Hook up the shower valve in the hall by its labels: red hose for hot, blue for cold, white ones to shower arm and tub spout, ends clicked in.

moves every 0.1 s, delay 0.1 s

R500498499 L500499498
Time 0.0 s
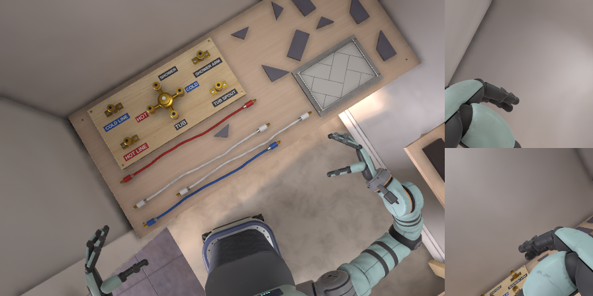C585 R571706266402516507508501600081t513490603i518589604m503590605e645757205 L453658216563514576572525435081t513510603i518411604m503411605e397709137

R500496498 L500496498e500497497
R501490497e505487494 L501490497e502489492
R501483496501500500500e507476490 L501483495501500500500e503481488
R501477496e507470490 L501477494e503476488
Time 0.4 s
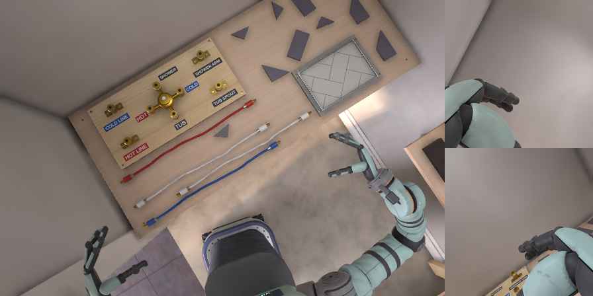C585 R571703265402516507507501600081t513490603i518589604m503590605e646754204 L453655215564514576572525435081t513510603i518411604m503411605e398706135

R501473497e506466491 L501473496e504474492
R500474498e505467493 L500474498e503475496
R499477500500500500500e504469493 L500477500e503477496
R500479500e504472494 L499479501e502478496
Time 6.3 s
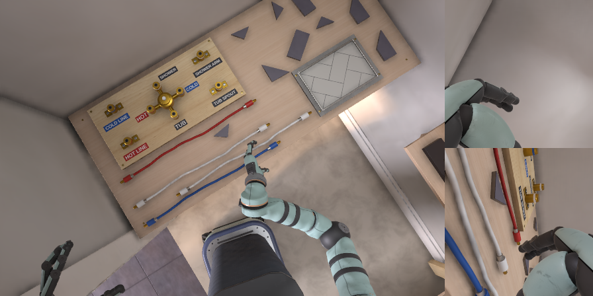C585 R532767268550580534452493587081t513490603i518589604m503590605e588751206 L453621215564515576572524435081t513510603i518411604m503411605e402667126

hold
hold
hold
B501497502
B504488507
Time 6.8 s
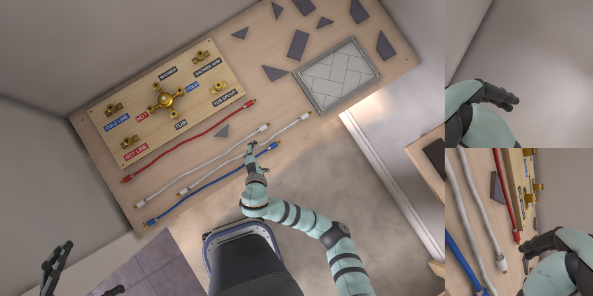C585 R532767268550580534452493587081t513490603i518589604m503590605e588751206 L453621215564515576572524435081t513510603i518411604m503411605e402667126

B508475515
R505500502500500501500 B513462522
B517453528
B519447531
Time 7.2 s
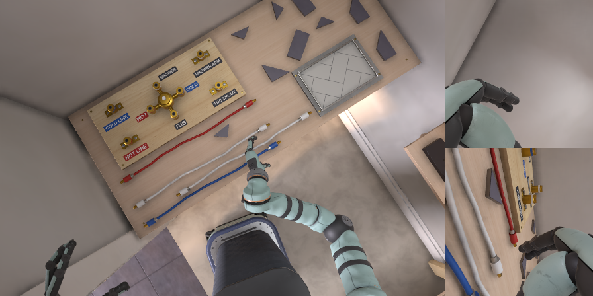C585 R533766273548580537448492585081t513490603i518589604m503590605e594751215 L456621217560514578575524438081t513510603i518411604m503411605e411667129

B519444533
B519445533
B518450530
B515457526
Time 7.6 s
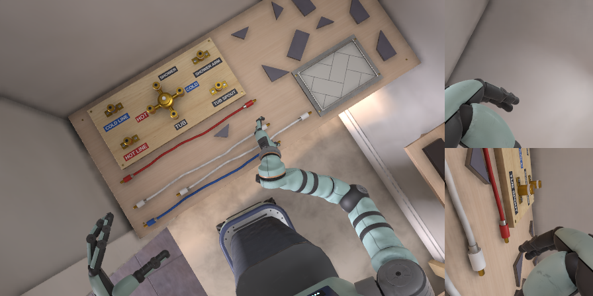C585 R540767291544580541440492579081t513490603i518589604m503590605e604751237 L470621228552515584580524446081t513510603i518411604m503411605e431667132

B512466520
B507478513
hold
hold
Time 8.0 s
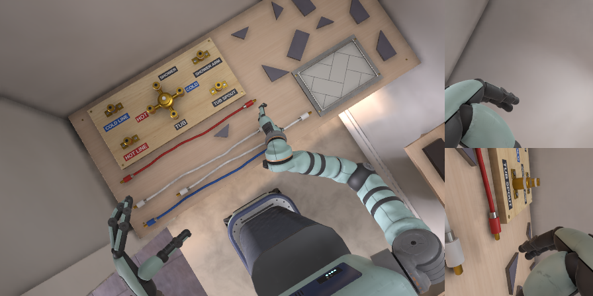C585 R543767301541580543435493576081t513490603i518589604m503590605e610751251 L476621235547515587584524451081t513510603i518411604m503411605e443667135

hold
hold
hold
hold
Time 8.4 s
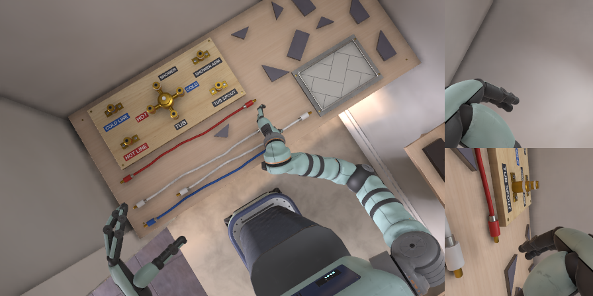C585 R541766299541580544435492575081t513490603i518589604m503590605e610751251 L474621231547514587584524451081t513510603i518411604m503411605e444667135

hold
hold
hold
L500499497
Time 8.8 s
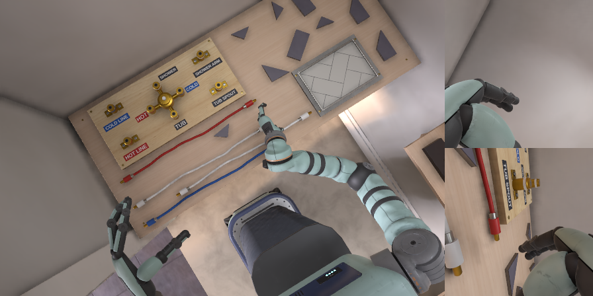C585 R542767301541580544435492575081t513490603i518589604m503590605e610751251 L476621234547515587584524451081t513510603i518411604m503411605e444667135

L499503502499499502500
L496515511496498505500e497508510
L491532521493497510500e494518516
L485550529490495516500e492528519
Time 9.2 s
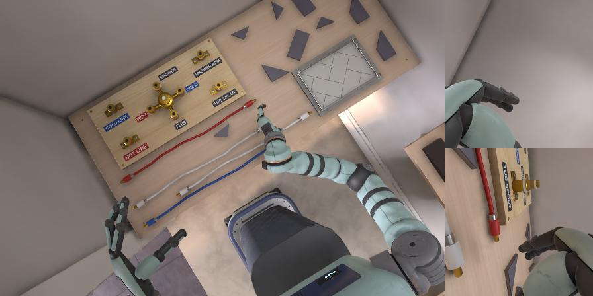C585 R542767300541580544435492575081t513490603i518589604m503590605e610751251 L474624235545519587584526452081t513510603i518411604m503411605e443669137

Re499500500 L479567532487494520500e493538523
L476582530484493523500e494552524
L475594524482493525500e499562521
L475604516480492526500e505572515
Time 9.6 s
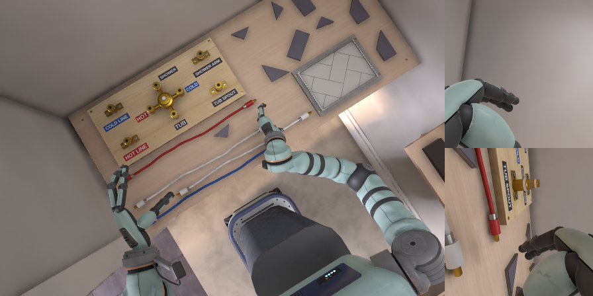C585 R542767300541580544435492575081t513490603i518589604m503590605e610751251 L464655248528546584578540452081t513510603i518411604m503410605e440686146

L476610504477492526500e514579507
L478611491475492524500e524582498
L482608477474490524500e533580488
L487602465472489524500e541575481
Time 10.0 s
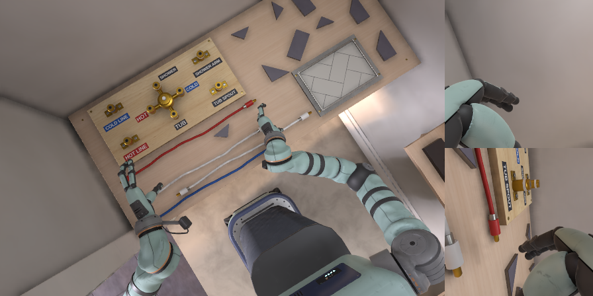C585 R542767300541580544435492575081t513490603i518589604m503590605e610751251 L451704250496577564566550444081t513510603i518411604m503410605e446720148

L492590457471490522500e547565477
L496576452471490518500e549553475
L500560451474491514500e547540477
L503544457478493511500e540529481
